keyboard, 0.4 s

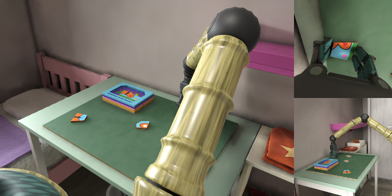R 210 590 964, 1 100 0, -76 0 -65, 72. Camera 619, 1 49 87, 100 -2 0

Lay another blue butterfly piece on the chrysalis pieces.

> x11
